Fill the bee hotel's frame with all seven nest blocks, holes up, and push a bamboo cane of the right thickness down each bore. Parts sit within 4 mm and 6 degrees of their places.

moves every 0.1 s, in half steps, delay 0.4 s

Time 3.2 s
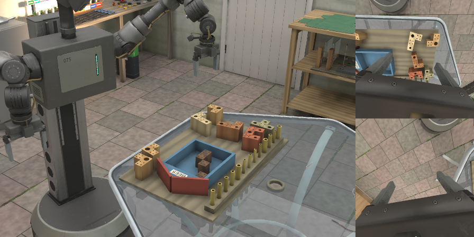C528 R369706571500600500575500566110e313614588 L529684706500600500575500567110e502605763

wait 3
Re501496496 Le504496501
hold
R500502500e502492494 L500502500e507492501
Re503492493 Le509492502
Re503488490 Le510488503
Re503488490 Le512488502
Re504486488 Le512484502
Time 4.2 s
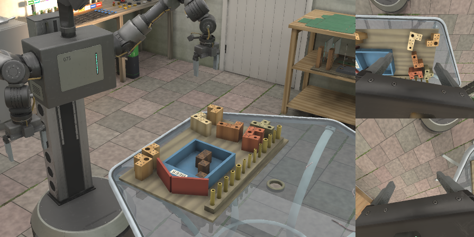C528 R369706571500600500575500566110e313613587 L529684706500600500575500567110e503605763

Re504484488 Le513484500
Re507482488 Le513482500
Re509482486 Le513482500
Re507482485 Le516480500
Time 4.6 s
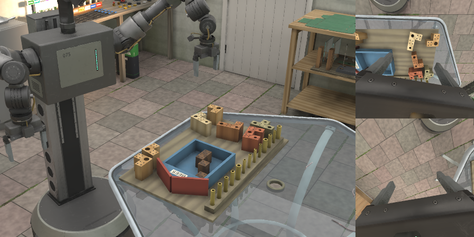C528 R369706571500600500575500566110e314611586 L529684706500600500575500567110e505603763

Re508480483 Le517478498
Re510480485 Le515478497
Re510480485 Le515478497
Re510482485 Le515478497
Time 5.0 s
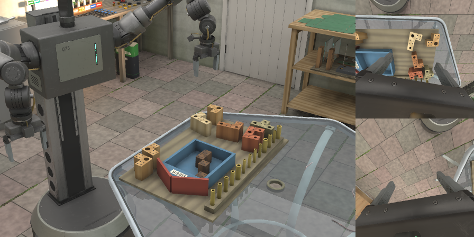C528 R369706571500600500575500566110e315607583 L529684706500600500575500567110e507599763

Re511480486 Le515476494
Re511482486 Le515478494
Re511482486 Le515478494
Re511482486 Le515478494
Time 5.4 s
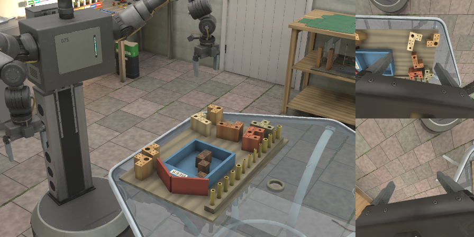C528 R369706571500600500575500566110e317603580 L529684706500600500575500567110e511595762

Re513480487 Le513478493
Re513482487 Le513478493
Re513482487 Le513478490
Re513482487 Le513478490
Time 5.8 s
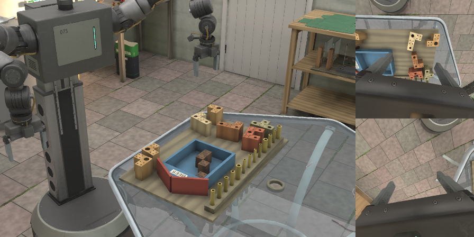C528 R368706570500600500575500566110e320600577 L529684706500600500575500567110e513590761

Re514484489 Le513478490
Re514484489 Le513478490
Re513484490 Le512478489
Re513484490 Le510480490
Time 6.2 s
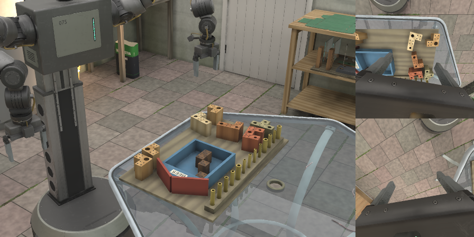C528 R368706571500600500575500566110e322596575 L529684706500600500575500567110e516585760

Re516482493 Le510480490
Re525474495 Le510482490
Re537466496 Le509482489
Re544460500 L500498500e508486491
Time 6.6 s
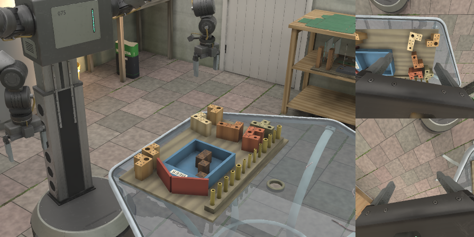C528 R368706571500600500575500566110e325593572 L529684706500600500574500567110e519581757

R502498501e547462502 Le505488494
Re549464503 Le504490495
Re547468505 Le504490495
Re546472507 Le504492495
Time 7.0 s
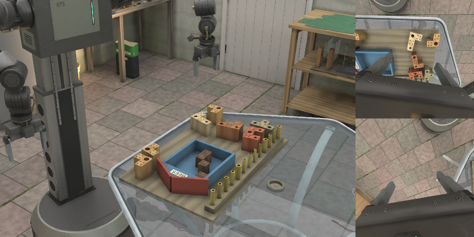C528 R368706571500600500575500566110e330588571 L529684706500600500574500567110e521577755

R497498500e539476506
Re532482505 L500498500
hold
hold
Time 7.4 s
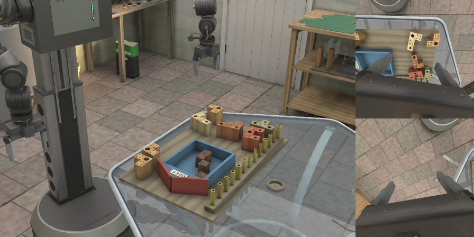C528 R369706571500600500575500567110e340581572 L529684706500600500574500567110e522575754

hold
hold
B501500503
B503500512
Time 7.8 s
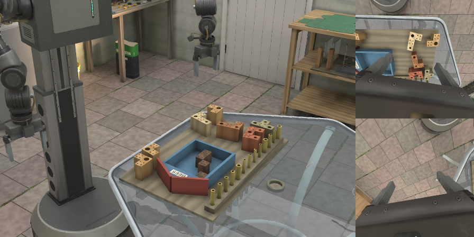C528 R369706571500600500575500566110e347577573 L529684706500600500575500567110e522574753

B505500525
R504498501 L503500503 B508500540
B511501552
L503502505 B514501562
R504498501 B515501569
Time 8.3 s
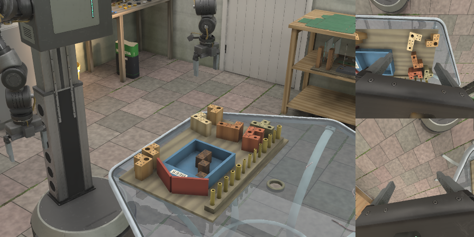C528 R370706570500600500574500567110e349577572 L529684707500600500574500568110e522574754

B516501574
B517501577
B517501579
L499500502 B516501577
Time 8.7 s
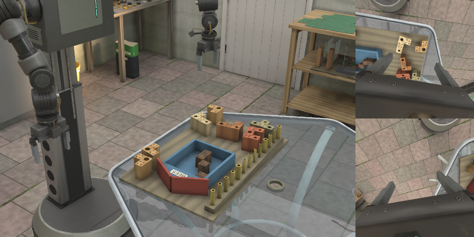C528 R395706569500600500564500577110e373577567 L532684727500600500564500577110e519574773

B516501573
B515501566
B513501557
B510501547
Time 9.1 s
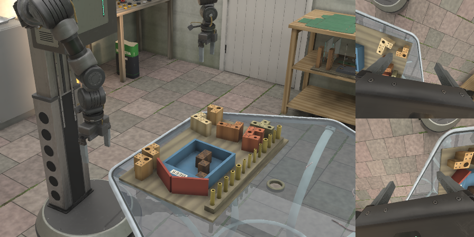C528 R433706573500600500545500589110e411577567 L532684758500600500545500589110e509574799

B507501534
R496500499 L500496497 B504500520
B503500506
R495500496 L499498494 B509500492
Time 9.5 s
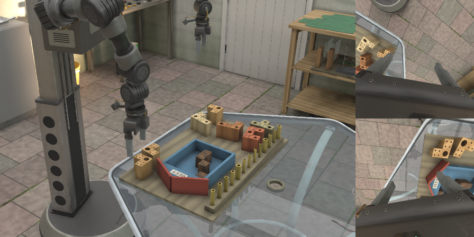C528 R465706584500600500527500596110e445577573 L526684784500600500527500596110e495574820

B521500478
L505502494 B536499464
R508506493 B547498453
R508508493 L513504493 B556497444
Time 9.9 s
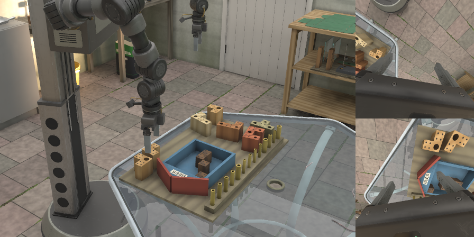C528 R475706589500600500521501598110e456577577 L523684793500600500520500598110e490574827

B563497439
L499498494 B565497437
B564497438
B559497440
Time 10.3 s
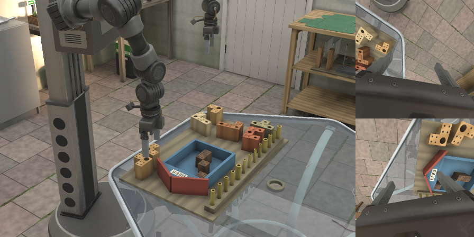C528 R475705579500600499529500596110e456577568 L542684778501600500529500596110e512574814

B553497447
B544498457
B532499471
R496496505 L495496506 B517499485
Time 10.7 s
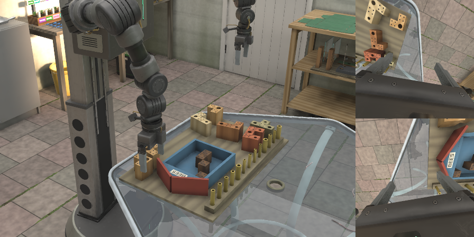C528 R476706557500600500546500589110e455577551 L578684741500600500545500589110e554574782

R497494507 L494496511
L493496512
hold
hold
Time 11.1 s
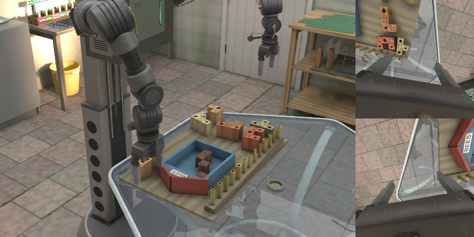C528 R475707541500600500557500582110e452577539 L598684710500600500556500583110e580574755

hold
hold
hold
hold
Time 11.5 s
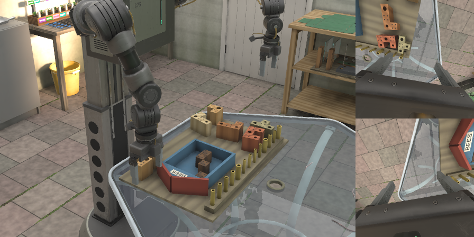C528 R473705542500600500557500582110e452577538 L598684710500600500557500582110e582574754

hold
hold
R482492478497504500500e463498488 L517492524501508496500 B500500500
R457480455492510501500e424500477 L531482554502516494500
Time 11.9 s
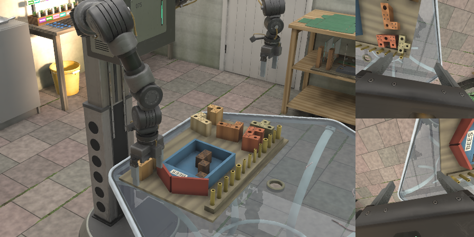C528 R474706541500600500557500582110e452577538 L599684709500600500557500582110e582574754

R426468435486516501500e374500468 L543472594503524490500
R403460429485518503500e365496476 L544468618504532488500
R385458430485522503500e368486488 L539472637507538488500
R377462439486524504500 L532480639508542491500
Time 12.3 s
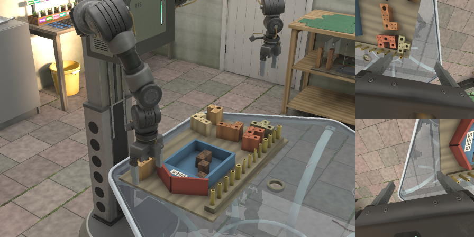C528 R473705540500600499558501582110e450577537 L600684711501600500558499581110e581574755

R371472452488524506500 L520494634507544495500
R365482470491526505500 L508506627505546497500
R359494494493526505500e374502522 L491520613506550499500
R361508519499526504500e386508526 L476530599504552501500
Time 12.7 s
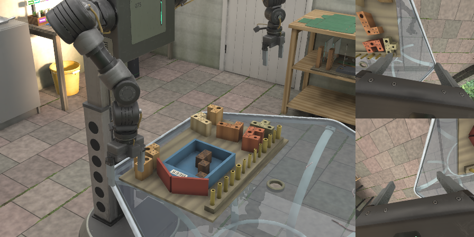C528 R455698526498599490567509573110e425576532 L608678732508600502574493567110e574573772

R374526547505524504500e405514526 L467544579502554504500
R391542568510522500500e426518522 L462558559499558504500
R416556591516516500500 L460568540498562506500
R440562603518510499500 L457572522495564506500
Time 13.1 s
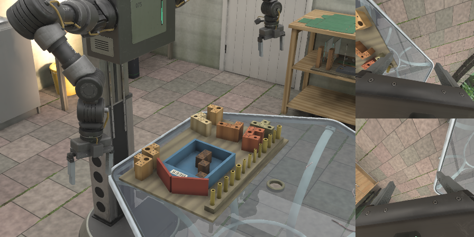C528 R429694520493599485579515560110e399574535 L610679758511599502591489540110e562580793

R467568617523506498500 L453576501495568506500
R490568623522502495500 L453578485491572505500
R512564628523496493500 L454580468489578504500
R528558631525490492500 L457580452487580503500
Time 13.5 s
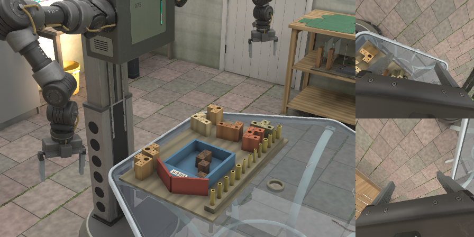C528 R406702532491599492587512548110e383578539 L603689771508600497600492501110e554587802

R543552628525484492500 L459576433487584500500
R548542619523482490500 L465566428486582499500
R536526576513488493500 L479540450491556498500
Re501530506 L492516478
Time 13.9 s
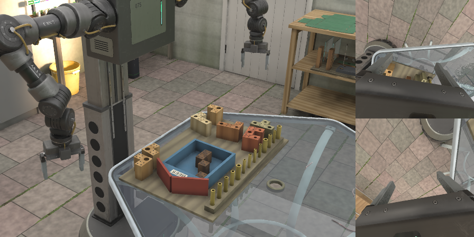C528 R403715557493600507588502548110e375594540 L594705768501599489589494454110e554596803

R503502503e513494490
Re517484485
hold
R498498499
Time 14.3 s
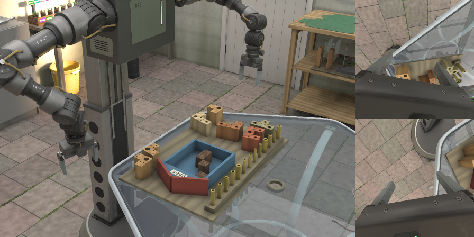C528 R411724579498598521582490556110e366619547 L587718756493598482554488417110e552618803

Re508490493
hold
Re509490492
hold
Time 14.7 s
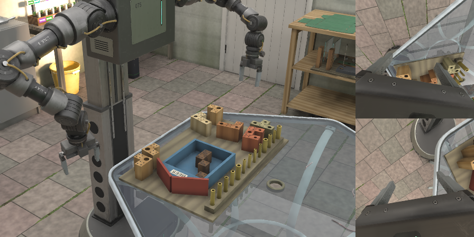C528 R412724579498598521582490557110e368618545 L587718756493598482553489416110e552619803

hold
Re504494495
R499500502502498501479 L498500499499502502460
R520506532507492495500e521520494 L490516474496526499460
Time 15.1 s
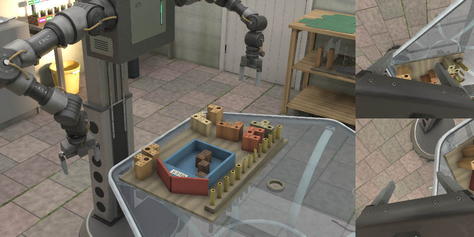C528 R411724580498598521582490556110e370616544 L587718756493598482553489416110e552619803

R547516582515480491500 L481536438488562496460
R572518612519468487500 L477548407485588493460
R578512623520462485500 L481544397485598490467
R581502619518454481500 L486534396484602487500
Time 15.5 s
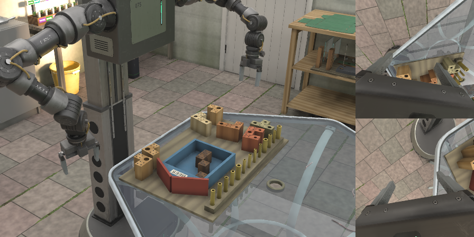C528 R411724579498598521582490557110e371615543 L586718756493598482553488416110e552619803

R581494619516446480500 L489526399484604485500e537554429
R579484613510434478500e629604509 L497516402485604483500e548530425
R578474604506420474500e665596513 L503508407488604483500e552514423
R570470579499410473500e694562508 L512500415491604480500e557502423
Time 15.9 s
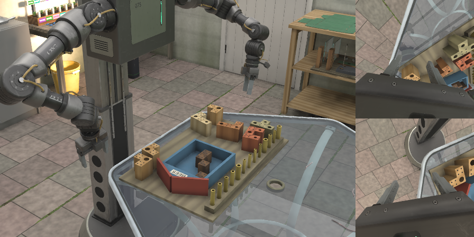C528 R423727599500595532568477569089e380631542 L583726740487597479503479402058e554635796

R557470551491406472500e721516504 L519494423494602479500e556488422
R540476514485416475500e709474502 L524490435495592481500e552478429
R526484487482432481500e670454503 L523492452497574485500e542476442
R519490477483444486500e640444511 L522492464499562486500e532480451
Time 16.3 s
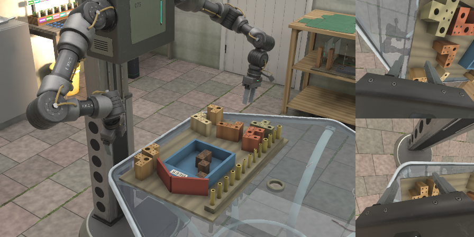C528 R439724621498592539527462589089e404652545 L582729720483597481436474428054e563643781

R521496465479442485500e644426519 L526492465501564486500e527488450
R529504439471430482500e632428527 L540494460504578480500e533480434
R540516419465428482500e604442530 L551502459506588479500e534480427
R534532430472444487500e547478518 L553516466508578481500
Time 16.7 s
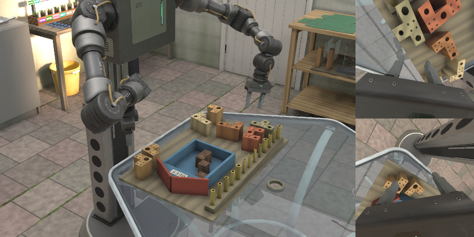C528 R448719627494595529468471590089e443651546 L586729707485598488403483481054e573639767

R519542454482468493500 L539530475507556485500
R504538480491486498500 L519532489505528491500
R499526494 L504524498501510496500
R499516502 L499516502
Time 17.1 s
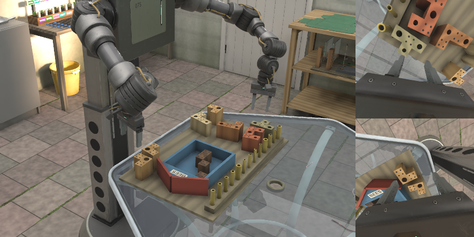C528 R454720616497600509428492569089e468638550 L594728699494600496406495532054e579636755

R502510501 L500512503500500500500
hold
hold
hold
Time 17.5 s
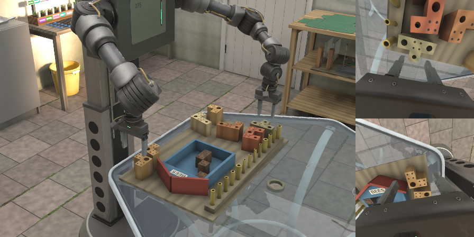C528 R456727609500600500418499558089e467640551 L599733696500600500417500556054e580638747

hold
hold
hold
L500522497
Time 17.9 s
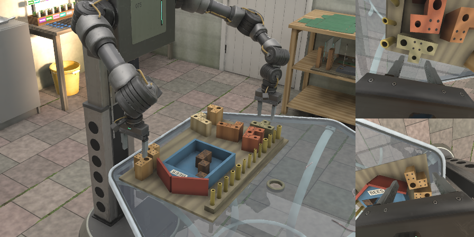C528 R457728610499600500418499558089e466641551 L599735696500600500417500556054e580638747

L500544497498500499500
L498560499
L501556498
L500542497
